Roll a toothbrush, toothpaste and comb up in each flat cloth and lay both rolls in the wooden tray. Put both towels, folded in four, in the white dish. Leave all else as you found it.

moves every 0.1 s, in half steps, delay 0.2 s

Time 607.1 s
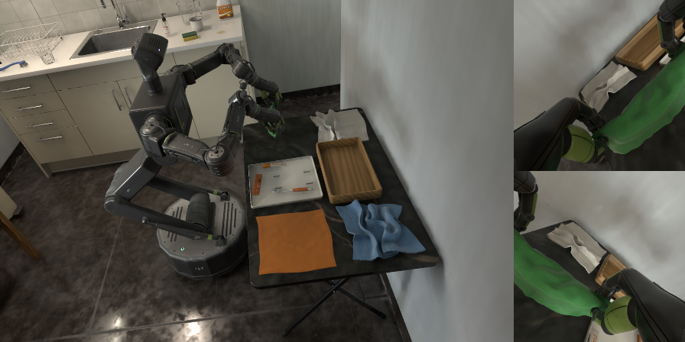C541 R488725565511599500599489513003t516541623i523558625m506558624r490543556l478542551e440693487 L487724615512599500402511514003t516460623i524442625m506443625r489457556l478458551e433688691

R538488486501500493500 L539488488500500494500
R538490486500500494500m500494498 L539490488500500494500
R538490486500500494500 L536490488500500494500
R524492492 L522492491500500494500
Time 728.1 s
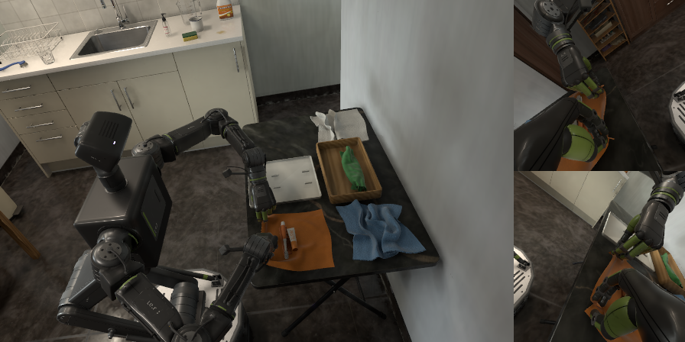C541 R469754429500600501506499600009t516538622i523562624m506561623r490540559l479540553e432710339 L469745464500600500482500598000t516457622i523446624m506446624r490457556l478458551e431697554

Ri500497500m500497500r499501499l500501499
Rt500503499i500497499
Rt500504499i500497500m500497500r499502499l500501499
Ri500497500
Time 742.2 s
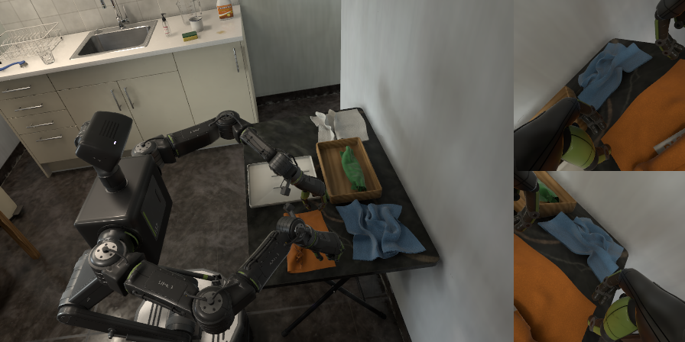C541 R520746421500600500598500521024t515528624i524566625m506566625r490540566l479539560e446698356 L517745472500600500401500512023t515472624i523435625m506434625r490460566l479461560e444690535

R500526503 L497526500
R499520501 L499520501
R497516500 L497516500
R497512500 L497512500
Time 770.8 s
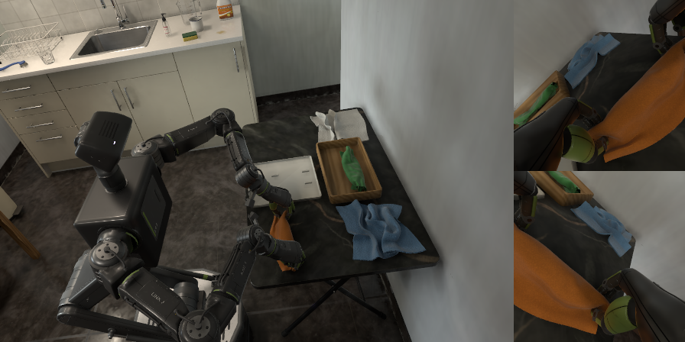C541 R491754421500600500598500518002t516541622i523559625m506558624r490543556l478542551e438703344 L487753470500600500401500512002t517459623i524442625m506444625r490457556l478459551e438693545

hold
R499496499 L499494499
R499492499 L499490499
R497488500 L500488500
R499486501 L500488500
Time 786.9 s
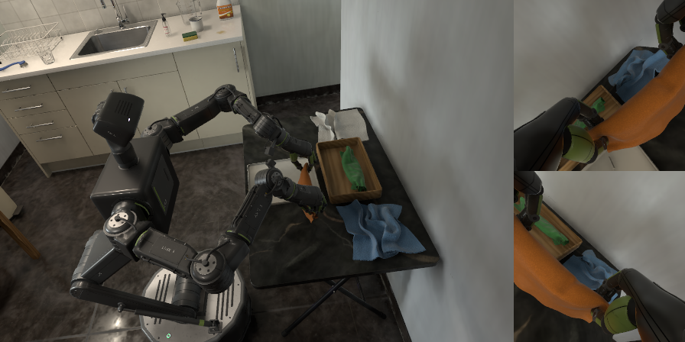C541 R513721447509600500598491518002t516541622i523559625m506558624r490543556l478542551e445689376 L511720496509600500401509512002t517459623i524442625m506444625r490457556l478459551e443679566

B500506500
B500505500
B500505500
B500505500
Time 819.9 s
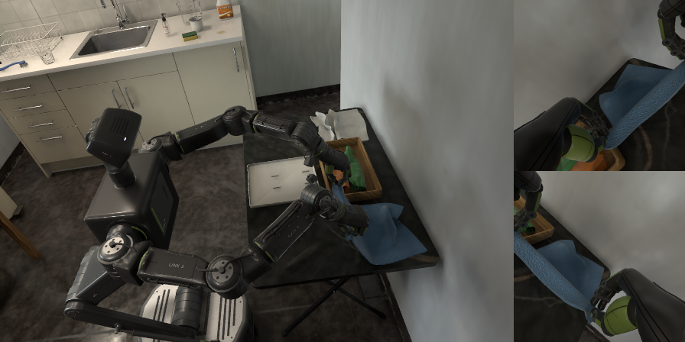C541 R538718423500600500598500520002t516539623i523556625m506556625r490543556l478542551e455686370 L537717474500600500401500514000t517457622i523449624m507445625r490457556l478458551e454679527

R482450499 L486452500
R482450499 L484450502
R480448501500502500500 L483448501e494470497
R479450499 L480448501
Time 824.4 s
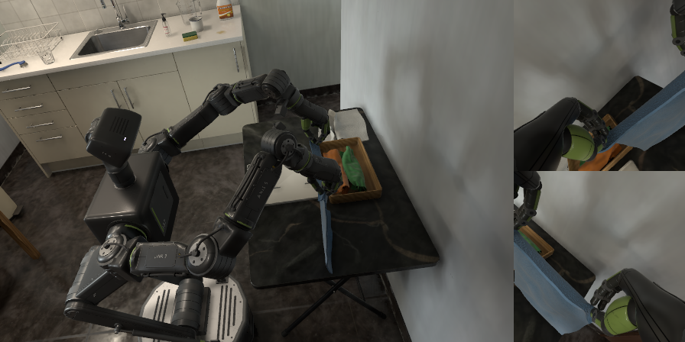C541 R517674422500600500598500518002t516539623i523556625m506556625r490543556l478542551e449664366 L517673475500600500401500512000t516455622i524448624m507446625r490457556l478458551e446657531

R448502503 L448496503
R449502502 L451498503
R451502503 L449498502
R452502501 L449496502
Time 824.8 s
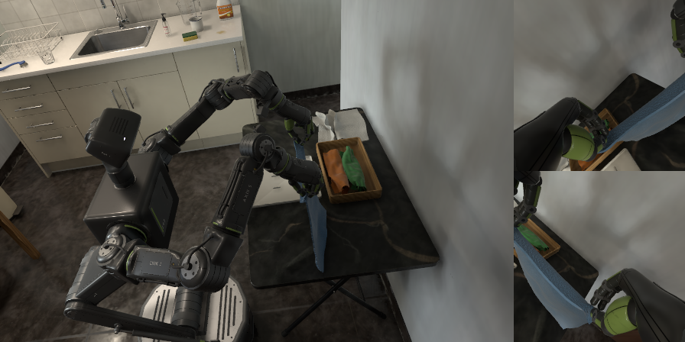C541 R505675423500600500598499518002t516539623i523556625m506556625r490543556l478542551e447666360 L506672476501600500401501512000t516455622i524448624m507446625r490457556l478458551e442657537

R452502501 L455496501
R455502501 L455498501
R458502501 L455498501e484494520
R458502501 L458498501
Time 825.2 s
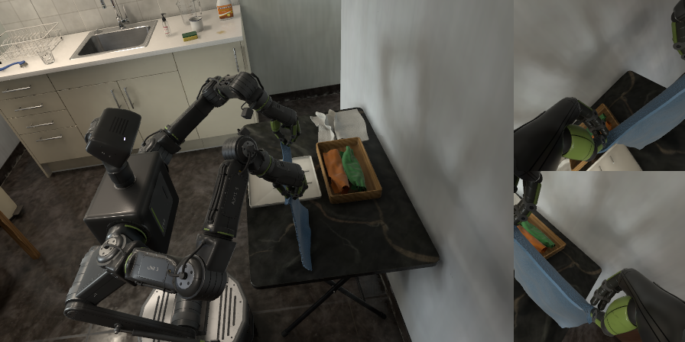C541 R495676423500600500598500518002t516539623i523556625m506556625r490543556l478542551e445666356 L495672476500600500401500512000t516455622i524448624m507446625r490457556l478458551e440657542

R455502501e490494488 L458500501
R458502501e490494488 L458500501
R459500500e485486486 L459500500
R460502501e481480485 L462500500
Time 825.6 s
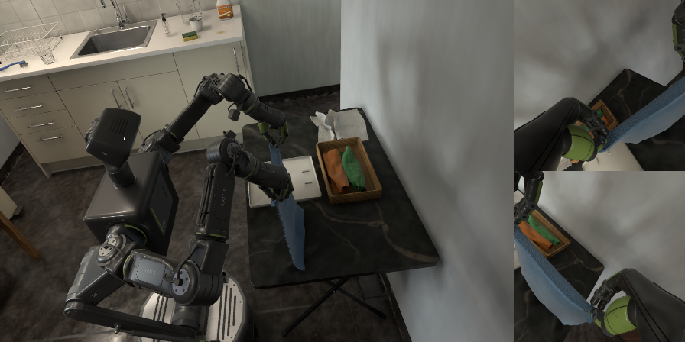C541 R486677423500600500598500518002t516539623i523556625m506556625r490543556l478542551e443666353 L486673476500600500401500512000t516455622i524448624m507446625r490457556l478458551e436656545

R462502503e484484488 L463502501
R463502501 L463502501
R465502500 L463502501
R465504500 L463502501
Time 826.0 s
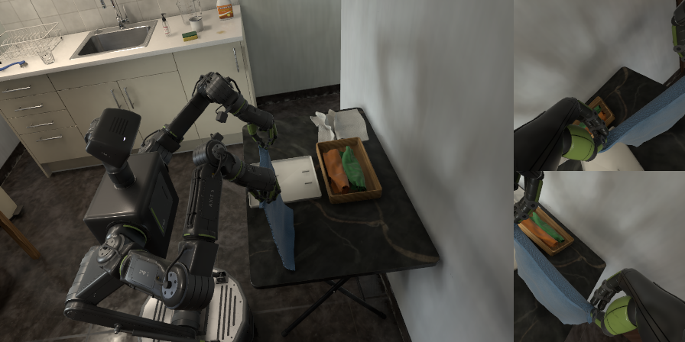C541 R478677423500600500598500518002t516539623i523556625m506556625r490543556l478542551e439663350 L478673477500600500401500512000t516455622i524448624m507446625r490457556l478458551e434656548

R466504501e487488490 L466502501
R469502501e481478491 L470502499
R480500501e487484493 L482500499
hold
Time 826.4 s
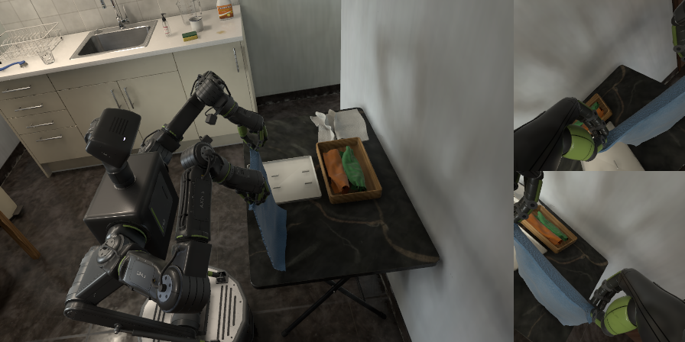C541 R471679424500600500598500518002t516539623i523556625m506556625r490543556l478542551e437661348 L471674477500600500401500512000t516455622i524448624m507446625r490457556l478458551e433655550

hold
hold
L497498500
hold
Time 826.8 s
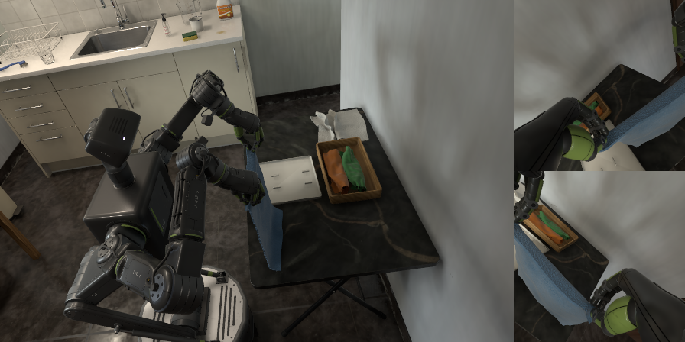C541 R469679424500600500598500518002t516539623i523556625m506556625r490543556l478542551e436660348 L470675477500600500401500512000t516455622i524448624m507446625r490457556l478458551e433655550

hold
R499500501 L496498499
hold
hold
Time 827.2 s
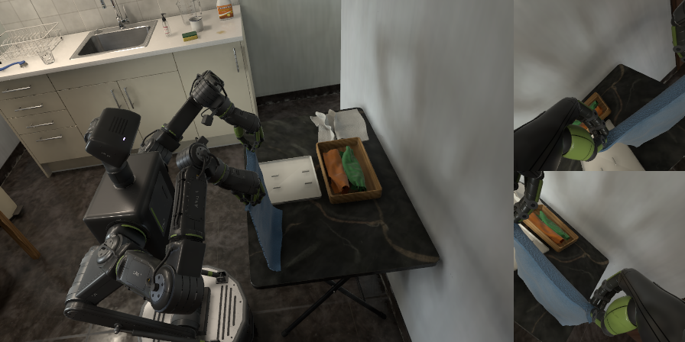C541 R469679424500600500598500518002t516539623i523556625m506556625r490543556l478542551e436660348 L469675477500600500401500512000t516455622i524448624m507446625r490457556l478458551e433655550

hold
hold
hold
hold
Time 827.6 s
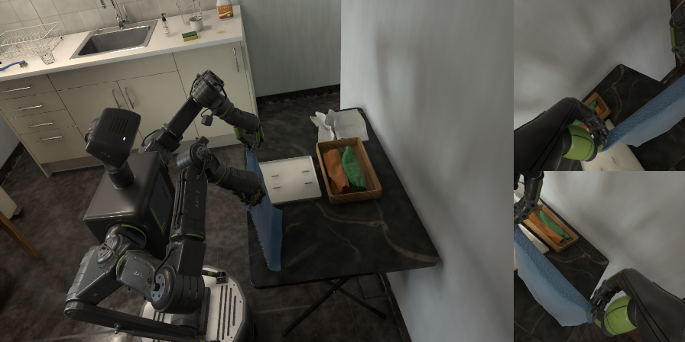C541 R469679424500600500598500518002t516539623i523556625m506556625r490543556l478542551e436660348 L469675477500600500401500512000t516455622i524448624m507446625r490457556l478458551e433655550

hold
hold
R496484499 L497486500
R494472497 L496474499
R494468497 L493470499
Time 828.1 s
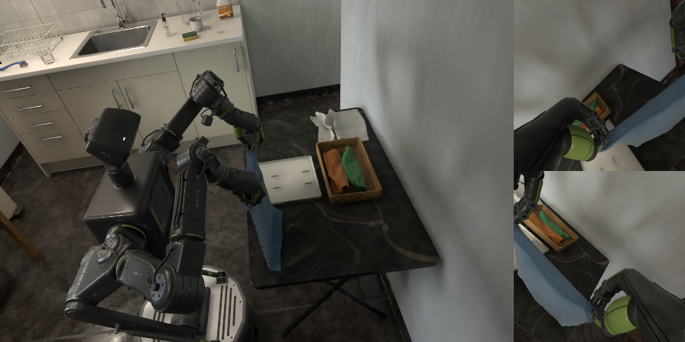C541 R469679424500600500598500518002t516539623i523556625m506556625r490543556l478542551e436660348 L469674477500600500401500512000t516455622i524448624m507446625r490457556l478458551e433655550

R494470497 L493472499
R494470497 L496472499
R496470499e487478502 L497472497
R496470499e480470501 L496470499
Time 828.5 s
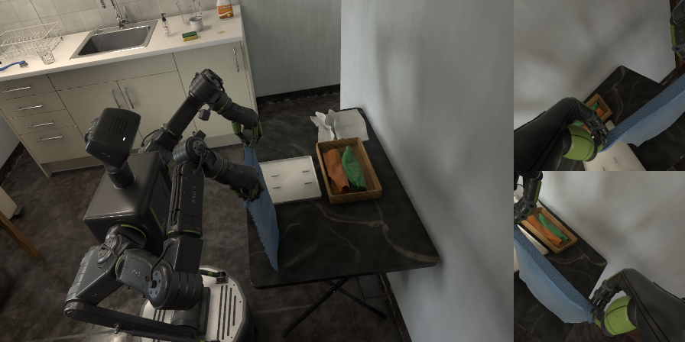C541 R469672423500600500598500518002t516539623i523556625m506556625r490543556l478542551e435657349 L468669476500600500401500512000t516455622i524448624m507446625r490457556l478458551e432652548

R494472497e484476502 L493472499
R494482497 L496482499
R499492499
hold
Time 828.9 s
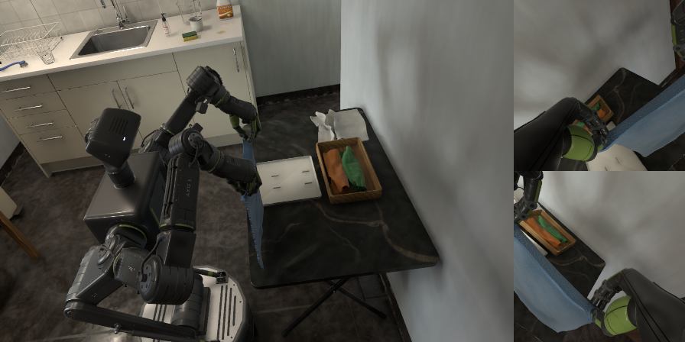C541 R468667423500600500598500518002t516539623i523556625m506556625r490543556l478542551e432652349 L468663476500600500401500512000t516455622i524448624m507446625r490457556l478458551e432650546

hold
hold
hold
hold
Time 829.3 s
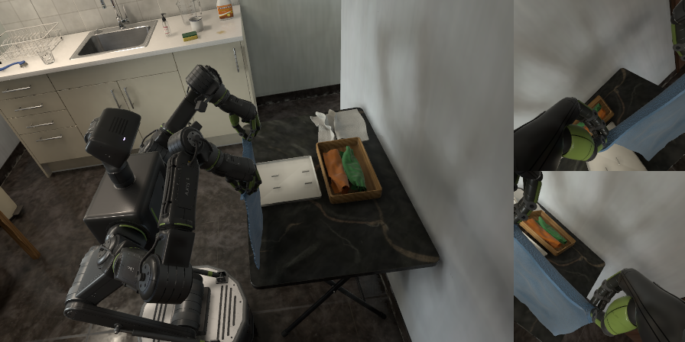C541 R468666423500600500598500518002t516539623i523556625m506556625r490543556l478542551e432652349 L468663476500600500401500512000t516455622i524448624m507446625r490457556l478458551e432650546

hold
R497498500
hold
hold
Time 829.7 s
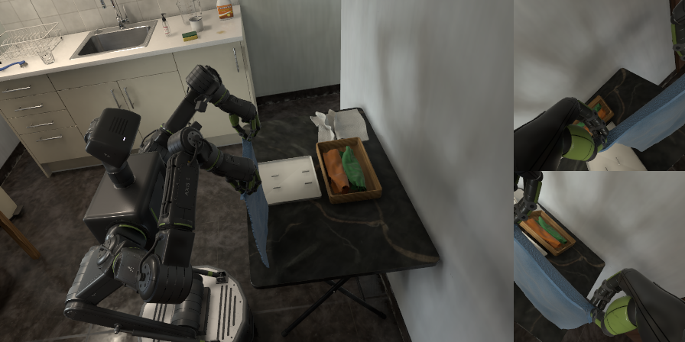C541 R468666423500600500598500518002t516539623i523556625m506556625r490543556l478542551e432652349 L468663476500600500401500512000t516455622i524448624m507446625r490457556l478458551e432650546

hold
hold
hold
hold
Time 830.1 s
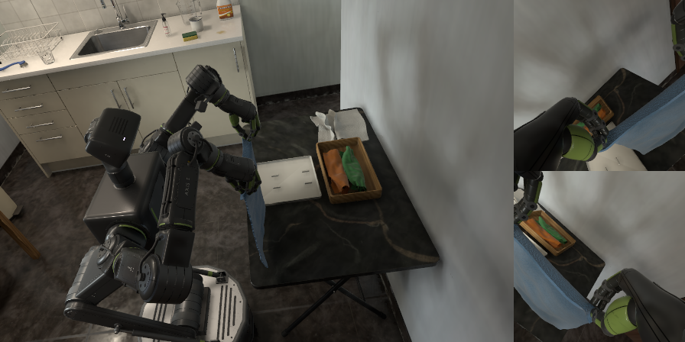C541 R468666423500600500598500518002t516539623i523556625m506556625r490543556l478542551e432652349 L468663476500600500401500512000t516455622i524448624m507446625r490457556l478458551e432650546

hold
hold
hold
hold
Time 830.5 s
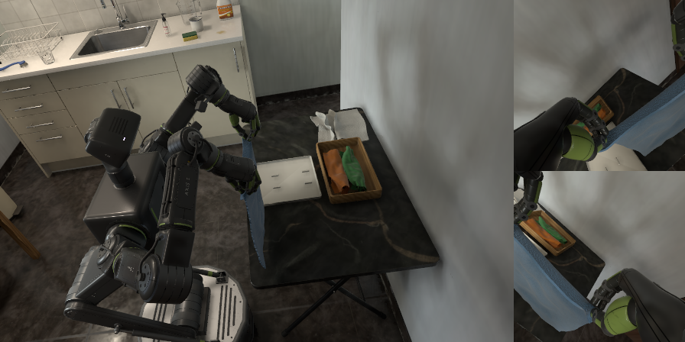C541 R468666423500600500598500518002t516539623i523556625m506556625r490543556l478542551e432652349 L468663476500600500401500512000t516455622i524448624m507446625r490457556l478458551e432650546

hold
hold
hold
hold
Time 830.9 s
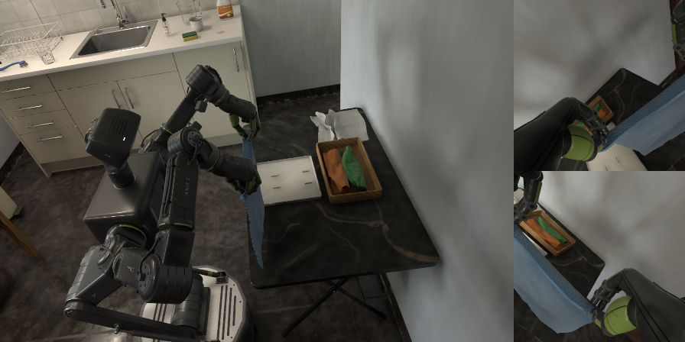C541 R468666423500600500598500518002t516539623i523556625m506556625r490543556l478542551e432652349 L468663476500600500401500512000t516455622i524448624m507446625r490457556l478458551e432650546

hold
hold
hold
hold
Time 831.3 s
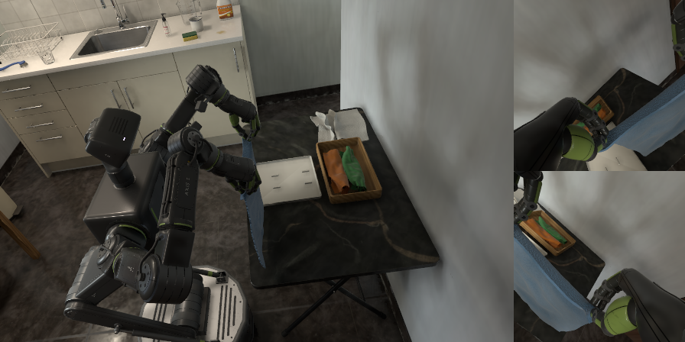C541 R468666423500600500598500518002t516539623i523556625m506556625r490543556l478542551e432652349 L468663476500600500401500512000t516455622i524448624m507446625r490457556l478458551e432650546

hold
hold
hold
hold
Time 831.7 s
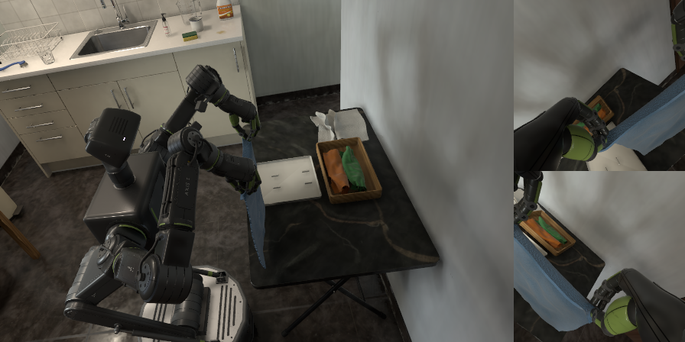C541 R468666423500600500598500518002t516539623i523556625m506556625r490543556l478542551e432652349 L468663476500600500401500512000t516455622i524448624m507446625r490457556l478458551e432650546

hold
hold
hold
hold
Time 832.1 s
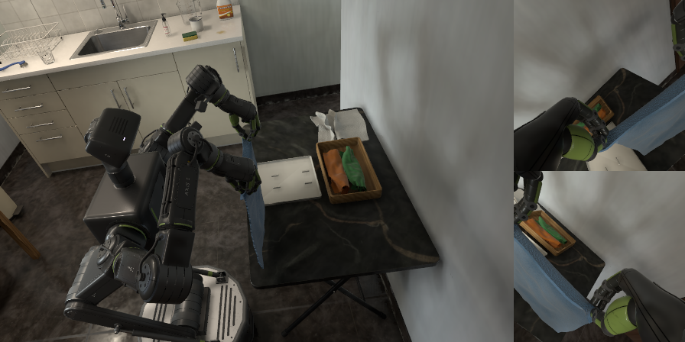C541 R468666423500600500598500518002t516539623i523556625m506556625r490543556l478542551e432652349 L468663476500600500401500512000t516455622i524448624m507446625r490457556l478458551e432650546

hold
hold
hold
hold
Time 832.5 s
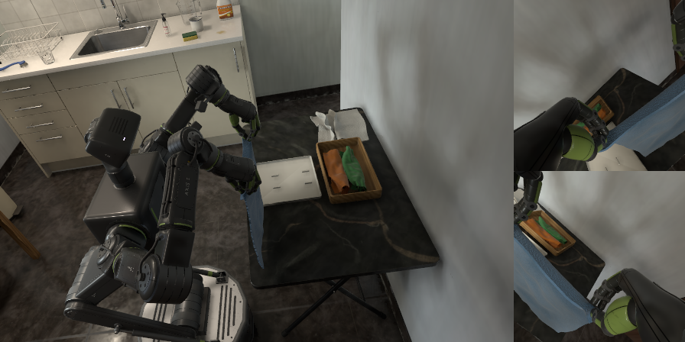C541 R468666423500600500598500518002t516539623i523556625m506556625r490543556l478542551e432652349 L468663476500600500401500512000t516455622i524448624m507446625r490457556l478458551e432650546

hold
hold
R499512501 L500508500
R501528501 L501518501
R506532500 L506520503
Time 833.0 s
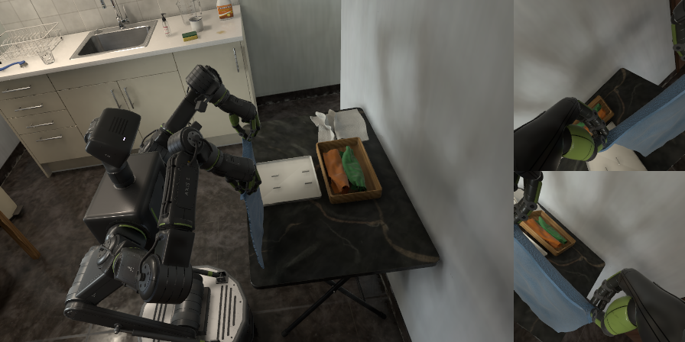C541 R468667423500600500598500518002t516539623i523556625m506556625r490543556l478542551e433653349 L468663476500600500401500512000t516455622i524448624m507446625r490457556l478458551e432650546

R508528500 L510518501
R511524500 L510516501
R511522500 L510518501
R516520501 L516516501
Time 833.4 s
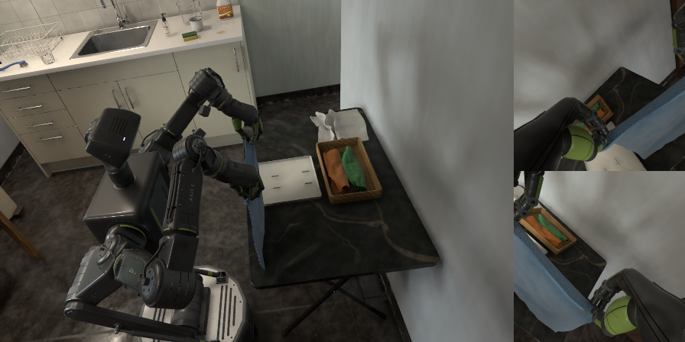C541 R470674423500600500598500518002t516539623i523556625m506556625r490543556l478542551e434656348 L470668476500600500401500512000t516455622i524448624m507446625r490457556l478458551e433653547

R521516501 L521514501e501504501
R527512501 L527514501
R531512499 L530512501
R533514500 L533514500
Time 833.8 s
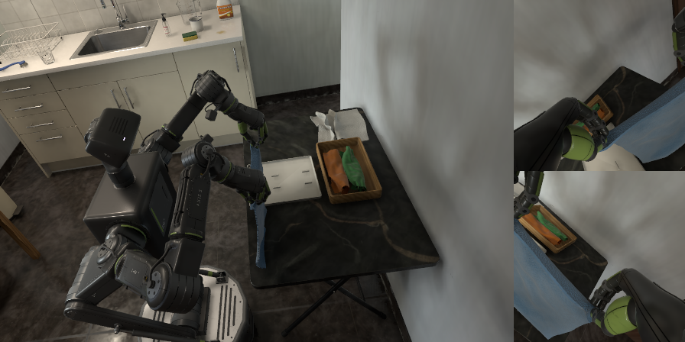C541 R475678423500600500598500518002t516539623i523556625m506556625r490543556l478542551e436659348 L475672476500600500401500512000t516455622i524448624m507446625r490457556l478458551e434654548

R534514499 L533516500
R533520500 L533520500
R533524500 L533524500
R534528499 L535528500
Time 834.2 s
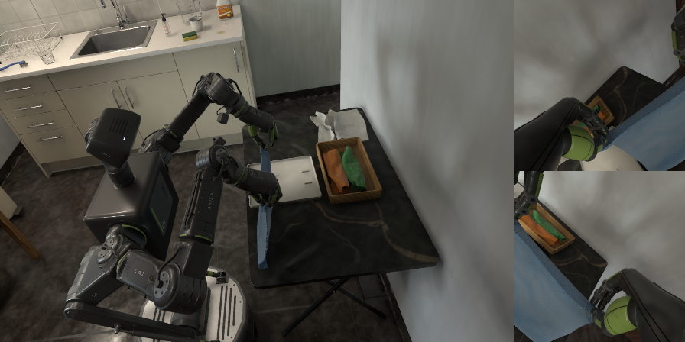C541 R482682423500600500598500518002t516539623i523556625m506556625r490543556l478542551e438662349 L482675476500600500401500512000t516455622i524448624m507446625r490457556l478458551e436657547

R535530500e507510504 L535532500
R535534500e509514503 L535534500
R535534500 L534534502
R534534499 L534534499
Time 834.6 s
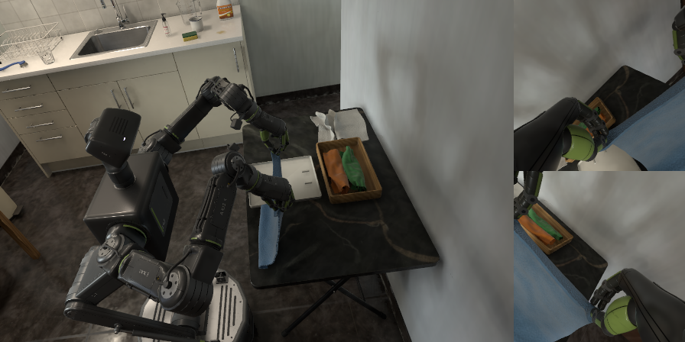C541 R491689423500600500598500518002t516539623i523556625m506556625r490543556l478542551e440665349 L491682476500600500401500512000t516455622i524448624m507446625r490457556l478458551e439661546

R533534500 L534534499
R533532500 L533534500
R531532499 L531532502
R531530499 L530530501
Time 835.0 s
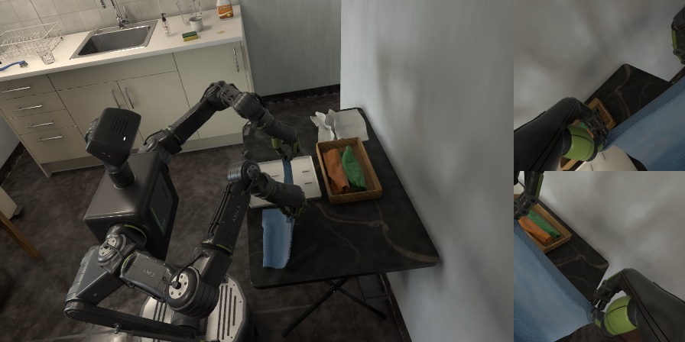C541 R498697423500600500598500518002t516539623i523556625m506556625r490543556l478542551e443670351 L499690476500600500401500512000t516455622i524448624m507446625r490457556l478458551e442666545

R531530499 L530530501
R530530501 L530530501
R530530501 L530530501
R530530501 L528530502e507510493
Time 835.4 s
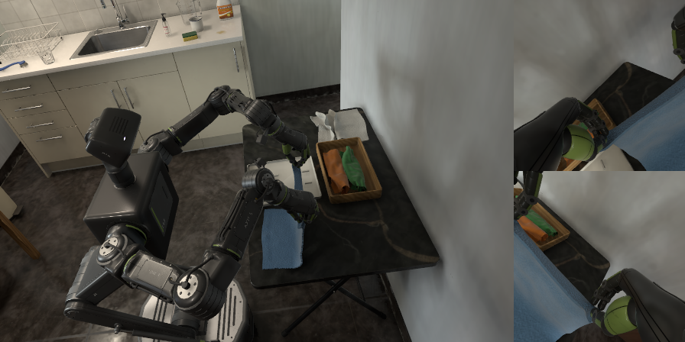C541 R506704423500600500598500518002t516539623i523556625m506556625r490543556l478542551e445674352 L506698476500600500401500512000t516455622i524448624m507446625r490457556l478458551e444670543

R528530499e509510511 L528530502
R528528499 L527528501
R528526499 L527528501
R528530499 L527530501
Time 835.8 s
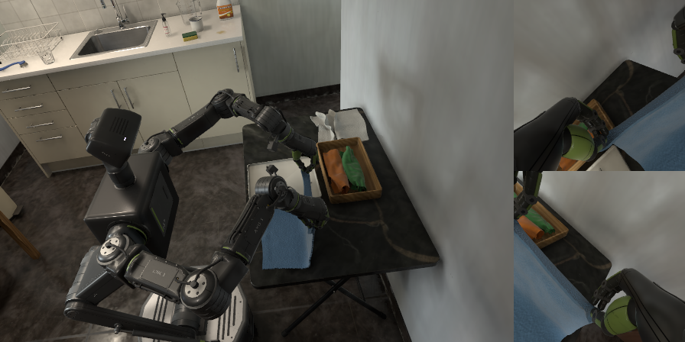C541 R513711423500600500598500518002t516539623i523556625m506556625r490543556l478542551e447677354 L513705476500600500401500512000t516455622i524448624m507446625r490457556l478458551e446673542

R525528499 L525528499
R514514500 L514516500
hold
hold
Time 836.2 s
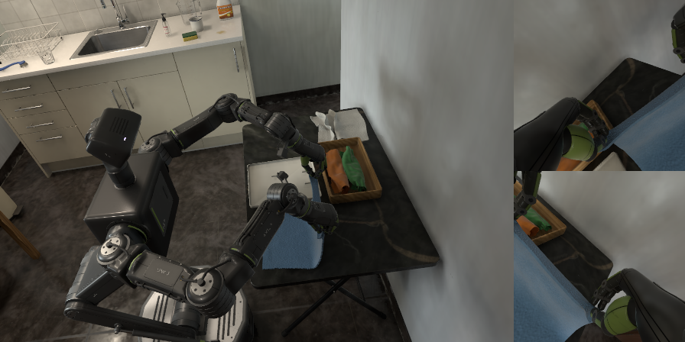C541 R519718423500600500598500518002t516539623i523556625m506556625r490543556l478542551e449680356 L519711476499600500401500512000t516455622i524448624m507446625r490457556l478458551e448676540

hold
R497498500
hold
hold
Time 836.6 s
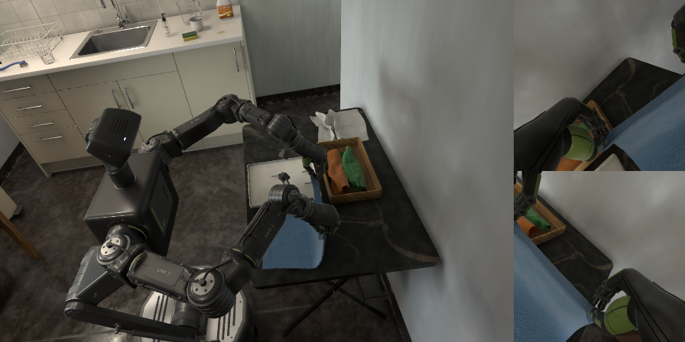C541 R519718423500600500598500518002t516539623i523556625m506556625r490543556l478542551e448680356 L519711476500600500401500512000t516455622i524448624m507446625r490457556l478458551e448676540

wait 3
R477502501 L476502502
R456506503 L456508503
R448506503 L448510503
R449508502 L449512502
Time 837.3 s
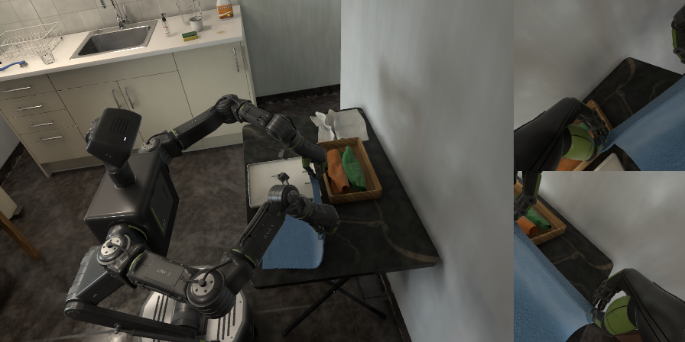C541 R516718423500600501598500518002t516539623i523556625m506556625r490543556l478542551e447680354 L516712477500600500401500512000t516455622i524448624m507446625r490457556l478458551e447676543

R452512501 L452516501
R453514503e490498485 L452520501
R453516503 L452520501
R455516501 L453520503e486504520
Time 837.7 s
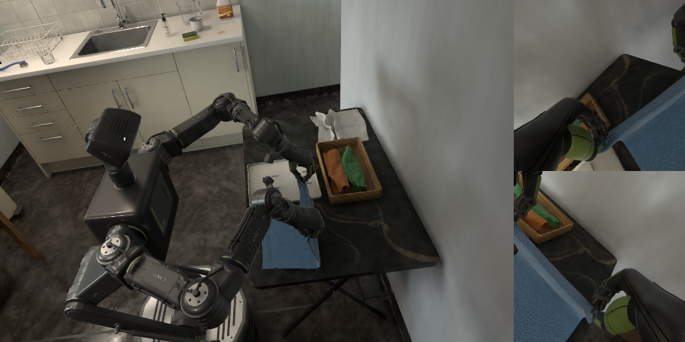C541 R505721424500600501598500518002t516539623i523556625m506556625r490543556l478542551e444681350 L505716477501600500401501512000t516455622i524448624m507446625r490457556l478458551e443678548

R455518501 L456524503e488500516
R455520501 L458526501e489510517
R455526501 L456530503e489514517
R456528503 L456534503
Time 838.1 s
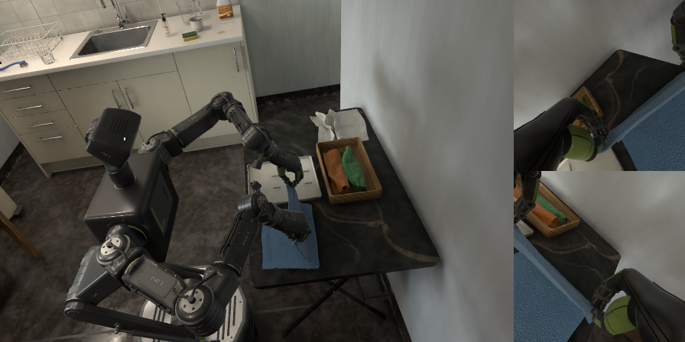C541 R495725424500600501598499518002t516539623i523556625m506556625r490543556l478542551e442682346 L496721477500600500401500512000t516455622i524448624m507446625r490457556l478458551e441679552

R458530501499500501500 L458536501
R460530501 L460536501
R463530501 L463534501
R466530501 L469534501
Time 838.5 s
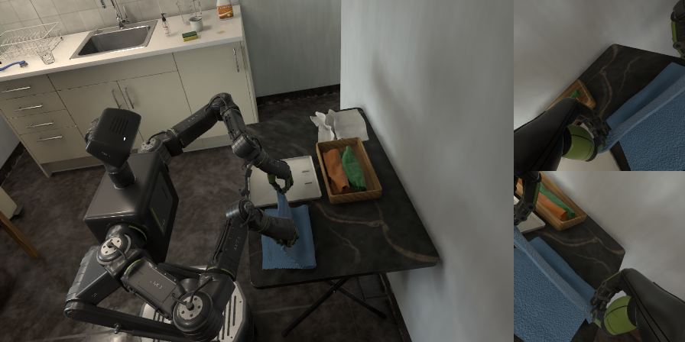C541 R486732424500600500598500518002t516539623i523556625m506556625r490543556l478542551e441685344 L486729478500600500401500512000t516455622i524448624m507446625r490457556l478458551e439683555

R469528501 L472532501
R473526502 L475530501
R476522502 L477528501
R477522501 L477528501
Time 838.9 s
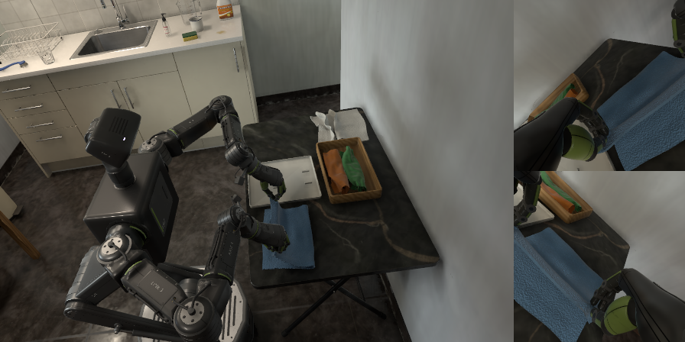C541 R479739425500600500598500518002t516539623i523556625m506556625r490543556l478542551e441689343 L480737478500600500401500511000t516455622i524448624m507446625r490457556l478458551e438687557

R480522501 L480528501
R483520501 L486526500
R489512500 L490516499
hold
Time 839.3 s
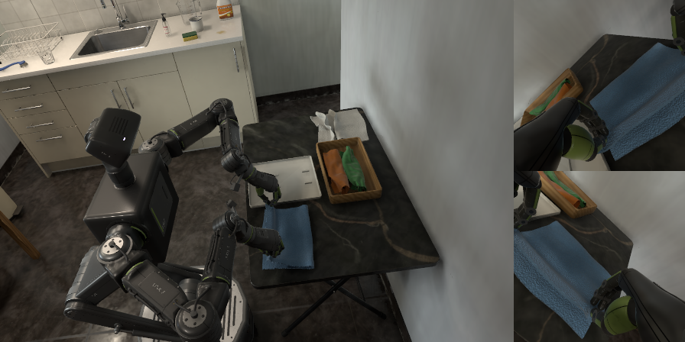C541 R475744425500600500598500518002t516539623i523556625m506556625r490543556l478542551e440692343 L476743478500600500401500511000t516455622i524448624m507446625r490457556l478458551e437691557

L497498500
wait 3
R500498500
R501500499
hold
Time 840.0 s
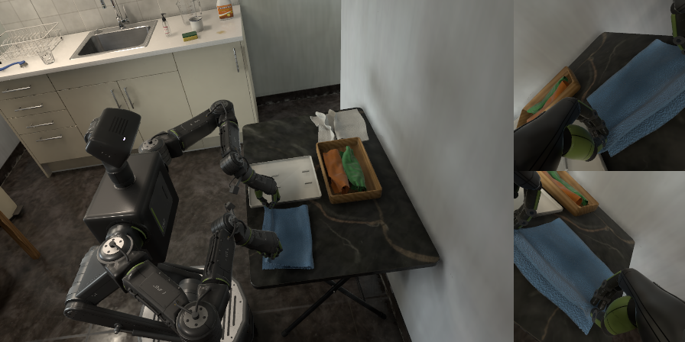C541 R474745425500600500598500518002t516539623i523556625m506556625r490543556l478542551e440692343 L475745478500600500401500511000t516455622i524448624m507446625r490457556l478458551e437691557

hold
hold
hold
R491502497 L493504499
R486508495e496498496 L489508498e503500500
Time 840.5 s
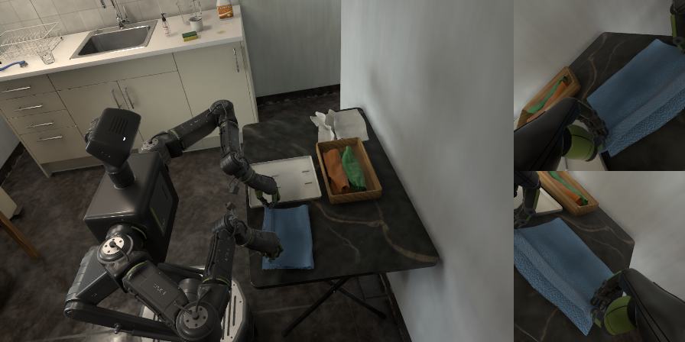C541 R474745425500600500598500518002t516539623i523556625m506556625r490543556l478542551e440692343 L475745478500600500401500511000t516455622i524448624m507446625r490457556l478458551e437691557

R489510495 L489510498e501500499
R493510496 L491510497
R494512497 L496512499
R497512497 L497510500
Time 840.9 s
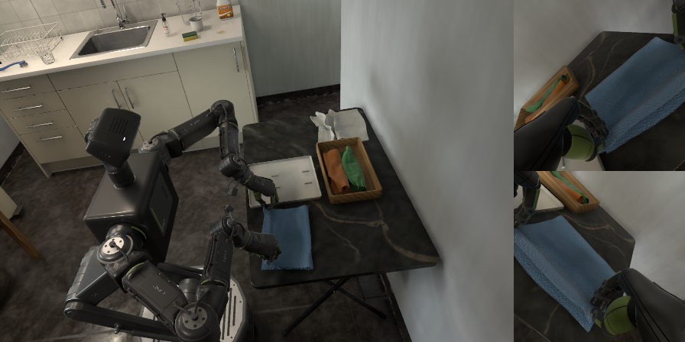C541 R472748424500600500598500518002t516539623i523556625m506556625r490543556l478542551e439693342 L473747478500600500401500511000t516455622i524448624m507446625r490457556l478458551e438692557

R501512499 L500510500
R504512498 L501508499
L500504500
hold
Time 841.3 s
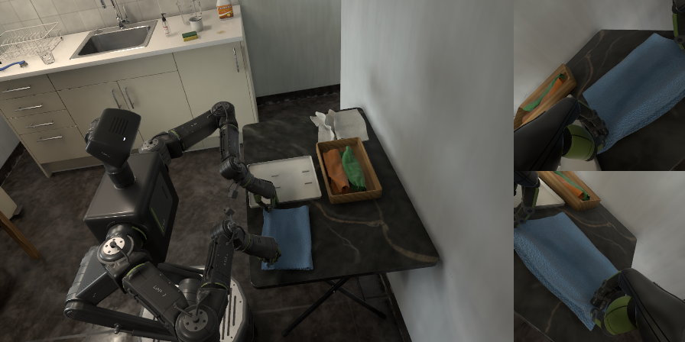C541 R473751424500600500598500518001t516539623i523556625m506556625r490543556l478542551e439695342 L474750478500600500401500511000t516455622i524448624m507446625r490457556l478458551e438693557

L499500501
hold
L500498500
Rt501510496
